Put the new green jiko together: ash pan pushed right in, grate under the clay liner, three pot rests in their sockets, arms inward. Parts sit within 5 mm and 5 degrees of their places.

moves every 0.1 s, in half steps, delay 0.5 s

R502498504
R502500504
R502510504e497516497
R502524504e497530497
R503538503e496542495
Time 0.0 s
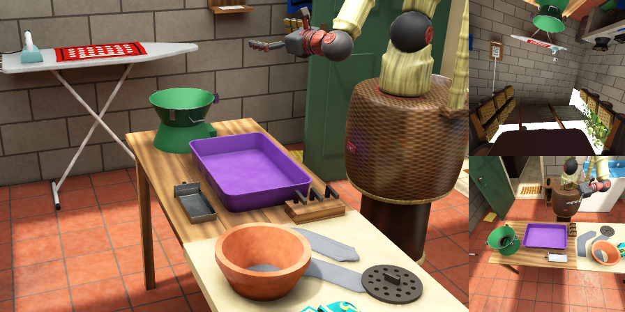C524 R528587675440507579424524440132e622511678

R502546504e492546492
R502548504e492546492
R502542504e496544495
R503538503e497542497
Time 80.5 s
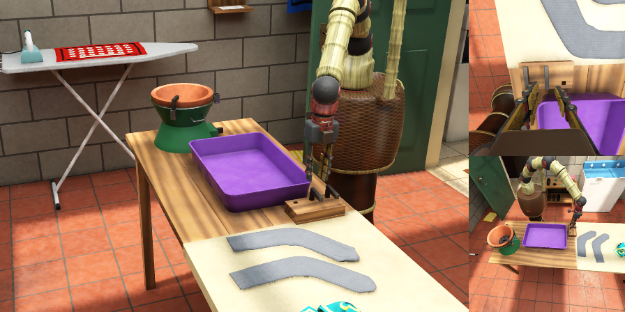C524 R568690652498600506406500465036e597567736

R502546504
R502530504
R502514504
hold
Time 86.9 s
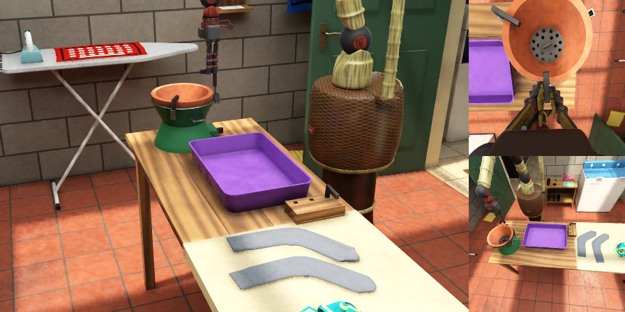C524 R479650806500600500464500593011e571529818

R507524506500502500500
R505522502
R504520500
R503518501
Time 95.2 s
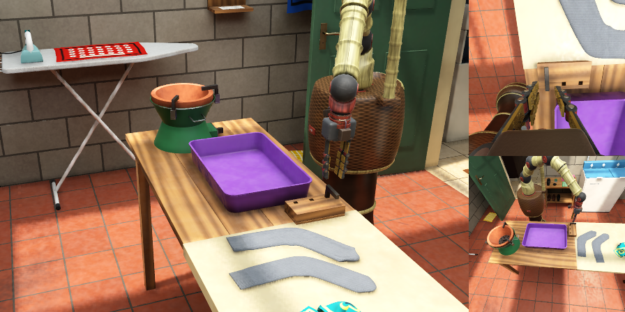C524 R581691656498600506406500466036e604563738

R502514504
hold
hold
hold
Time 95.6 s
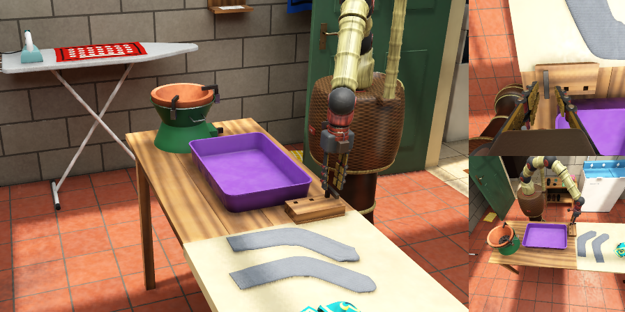C524 R581702656498600505406500466036e603569734

hold
R502478504
R502458504
R501438502
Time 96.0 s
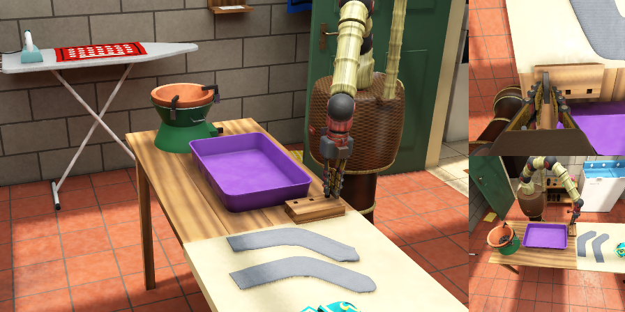C524 R581704656498600505406500466012e603570734

R502434504
R496426506
R486424513501500502500
R463418520497496508500
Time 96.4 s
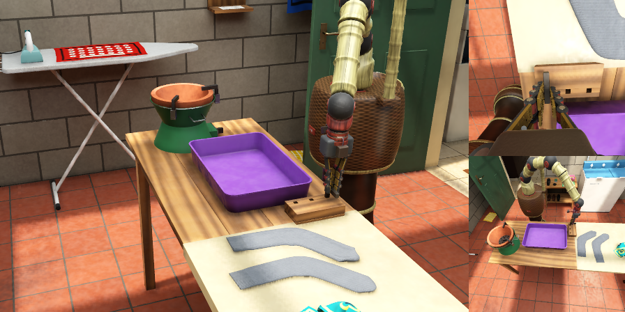C524 R581701656498600505406500466012e603568735

R443418529496494515500
R431416536494492518500
R427422542494492516500
R423428548495492513500
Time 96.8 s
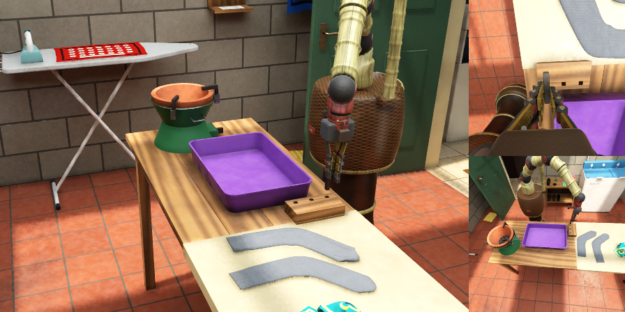C524 R579687657498600505406499466011e604560740

R421434555495492513500
R419440560497492512500
R419446565496492510500
R418452568495492509500
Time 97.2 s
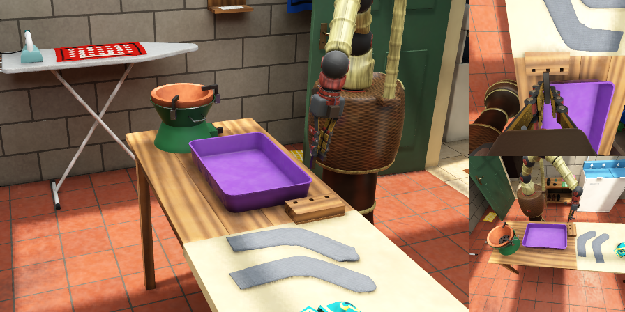C524 R566670664487599499409488461011e602548751

R416458568496492510500
R416462568496494510500
R416466568496494510500
R418470572497492508500
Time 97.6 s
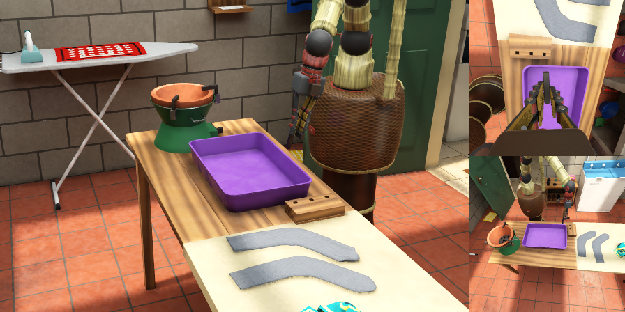C524 R548658676479598495413479456011e599538764

R420472578498492505500
R424474582499494503500
R425476584498494501500
R428480587500492500500
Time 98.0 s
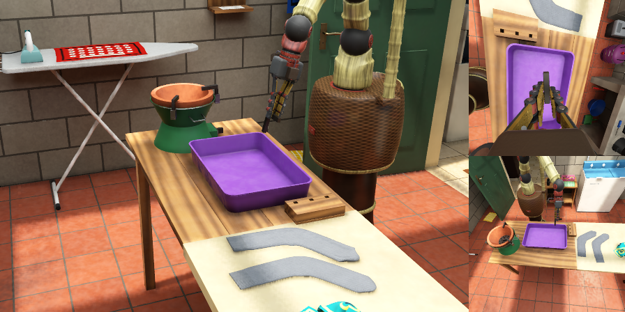C524 R530651690473596489417472453011e596532776

R429482589502492499500
R430482591503494497500
R433484592505494496500
R435486593504494494500
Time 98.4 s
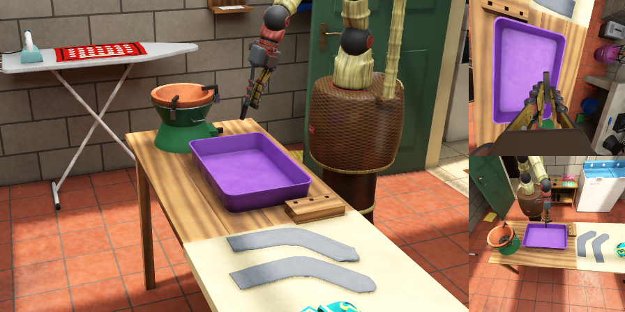C524 R513647706473595486420469449011e592529786

R436488595506494493500
R437488597506494493500
R439490596508494492500
R441492597508492492500
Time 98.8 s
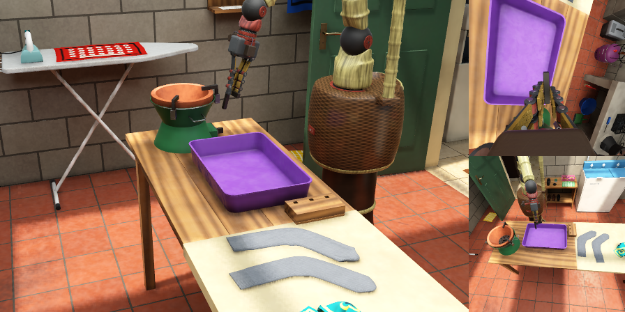C524 R498644725476596486422472444011e587527794

R440494599508492492500
R439496598508494492500
R437496597508494492500
R436500595506494493500
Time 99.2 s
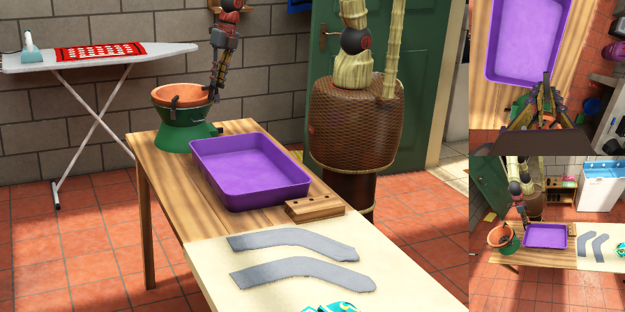C524 R484642744483598488424479439011e579529799

R435502593505494496500
R435502593505492496500
R436504595507492495500
R436508595507494495500
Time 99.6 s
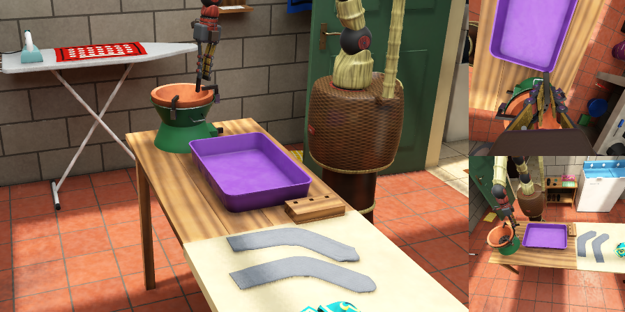C524 R470642765489599492426487434011e569532804

R435510593507494495500
R437512588505494496500
R441512582504494498500
R450510571504494498500
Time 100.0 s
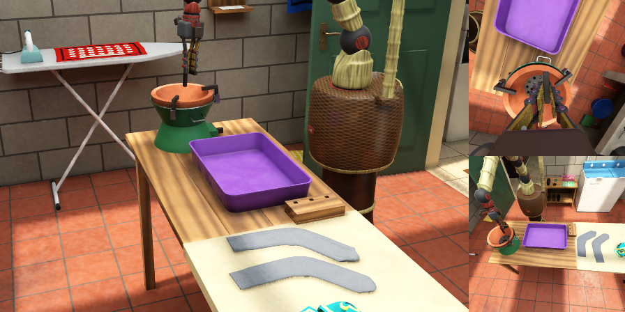C524 R456643784495600495429493430011e557539810

R456510560504494498500
R462508549
R469506539503496501500
R478502531
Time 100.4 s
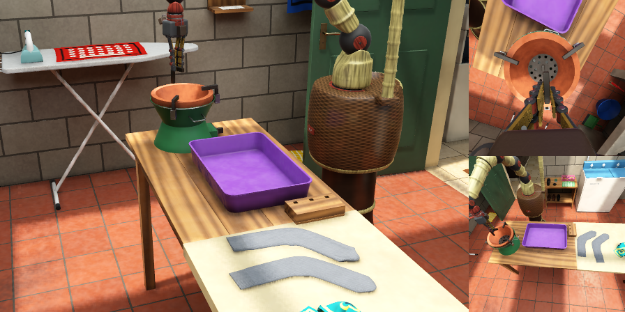C524 R442647802499600498432498426011e545549816

R485500522
hold
R501496502
hold
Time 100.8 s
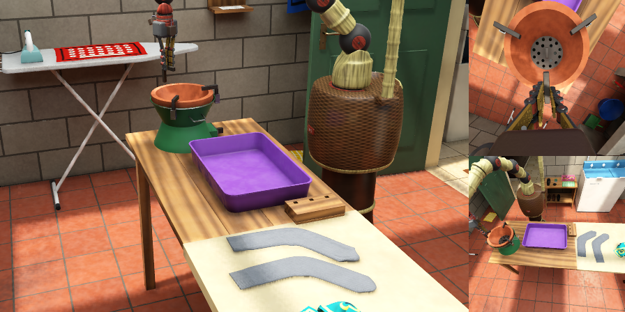C524 R433649814500600500435500424011e537557820

hold
R502496499
R500498500
R493506499499498498500
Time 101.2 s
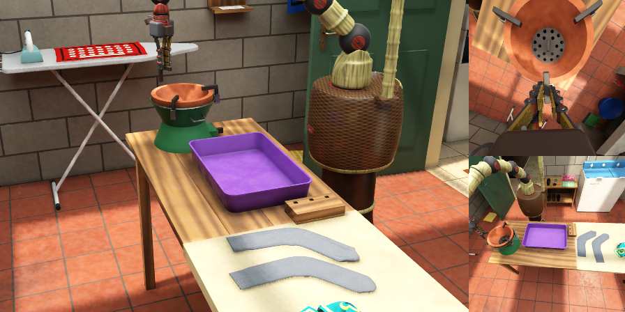C524 R431650817500600500435500424011e535559821

R484514498
R484522498499498498500
R488524498
R497522499498498501500
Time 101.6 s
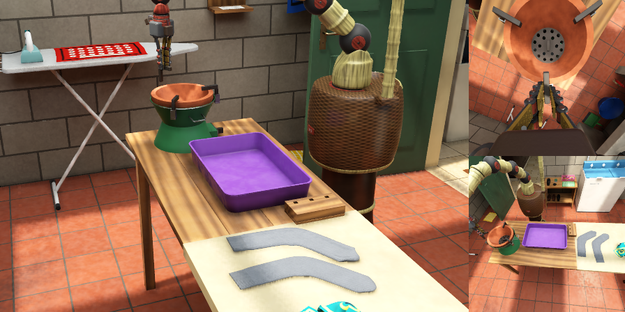C524 R430650817500600500435500424011e535560821

R504516498
R504512500
R504512500
R504514498
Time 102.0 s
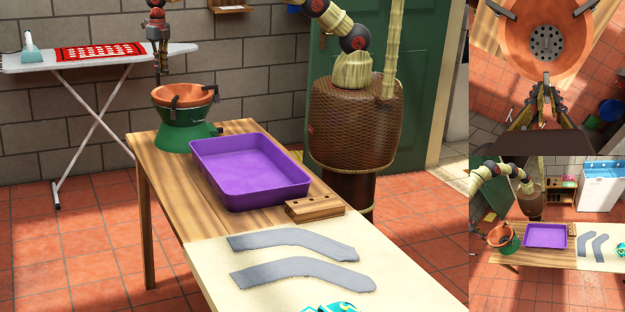C524 R427655816501600499437500423011e530566821

R502512499
hold
hold
hold
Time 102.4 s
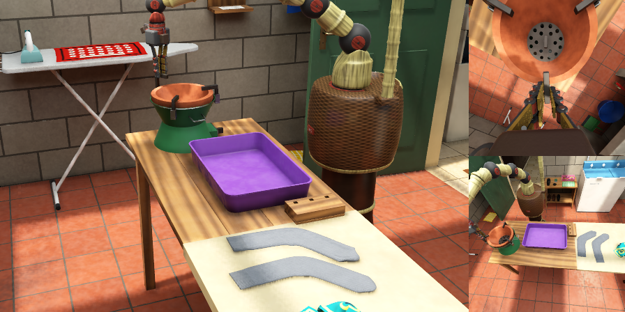C524 R427659816501600499437500422011e530567821

hold
R504496498
R506496498
hold
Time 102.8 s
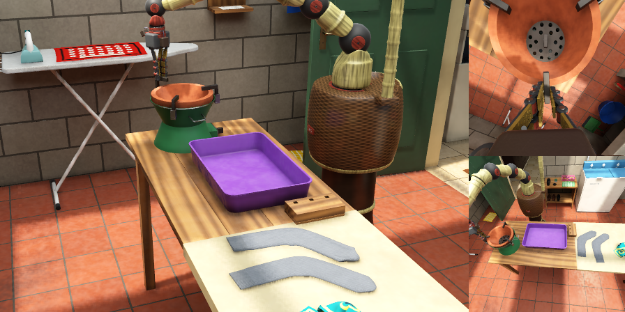C524 R427661816501600499437500422011e529568821

hold
R504494500
hold
R504496500
R504508498
R504520498
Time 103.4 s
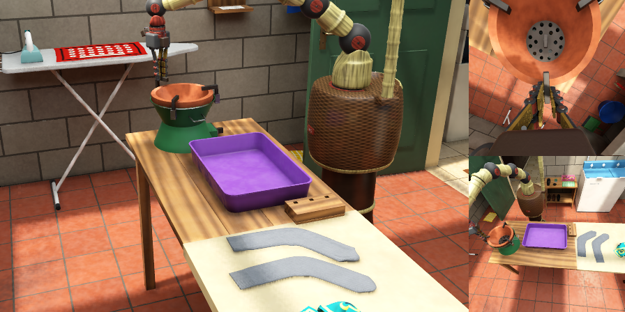C524 R427661816501600499437500422011e530568821

R504526498
R504524498500500500519
R504514498
hold
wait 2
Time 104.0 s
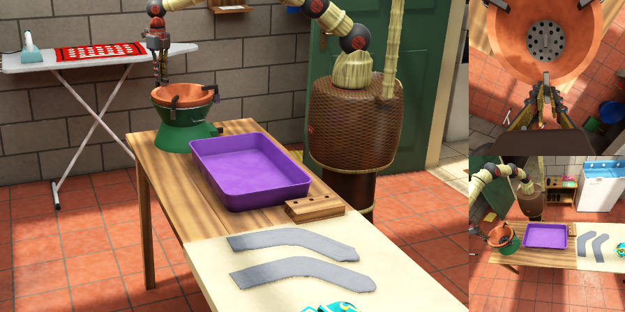C524 R427664816501600499437500422011e529569821

hold
hold
hold
hold
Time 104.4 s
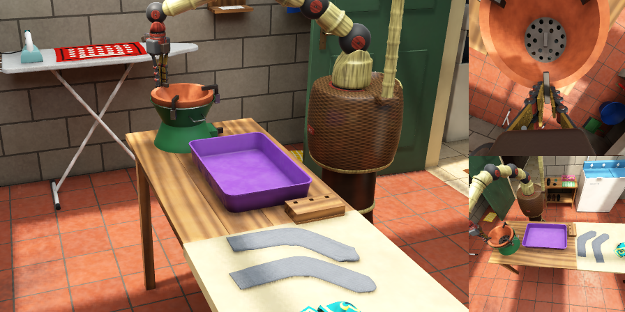C524 R427667816501600499437500422012e529570821

hold
R503478501
R504456500
R504422500501500502500
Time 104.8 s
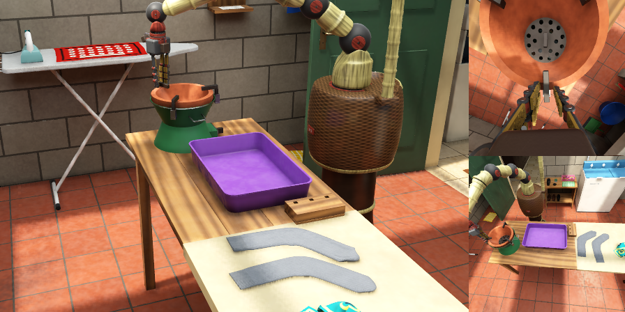C524 R427667816501600499437500422030e529570821

R512406502500500504540
R529402501499500513540
R548414501499500522540
R562424502500500530540
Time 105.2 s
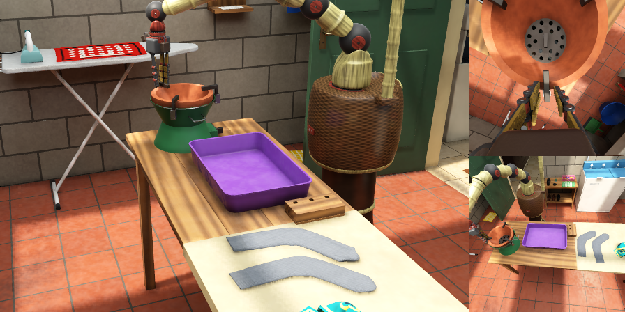C524 R427663816501600499437500422031e529568821

R564434503501500532540
R555450501500500526540
R539464499499500518540
R522480500499500509540
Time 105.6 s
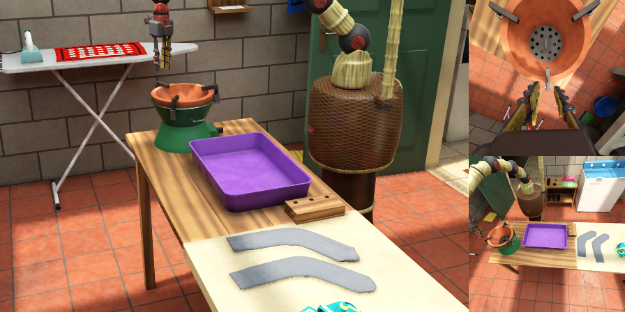C524 R432645816492600498437493422031e541552822

R507490501500500504534
hold
R503498501
hold
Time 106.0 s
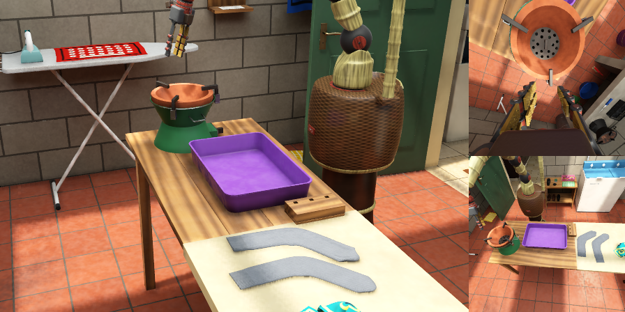C524 R443634817472596498440481423056e562534823

hold
hold
hold
hold
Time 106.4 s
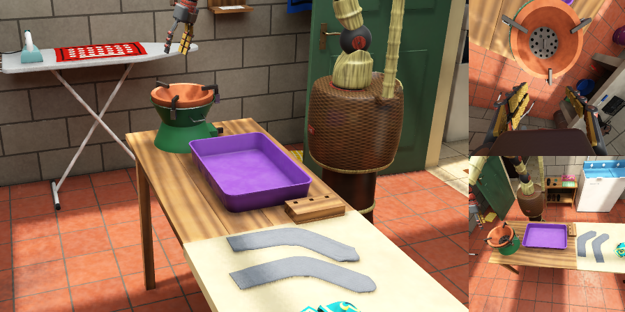C524 R444634817470595498440480423090e564533823

hold
hold
hold
hold
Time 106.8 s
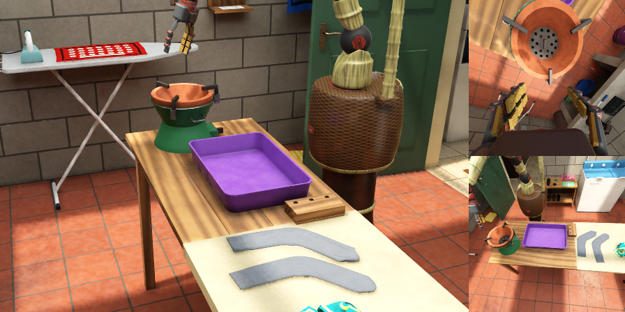C524 R444633817470595498440480423090e565533823

hold
hold
hold
hold
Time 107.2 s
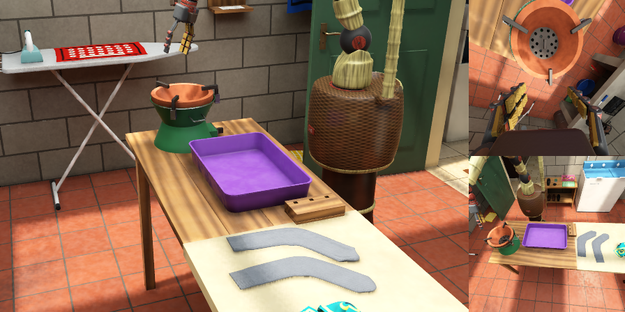C524 R444633817470595498440480423090e565533823

hold
hold
hold
hold
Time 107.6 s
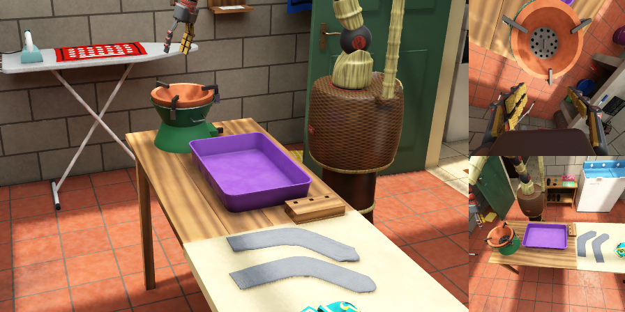C524 R444633817470595498440480423090e565533823

done
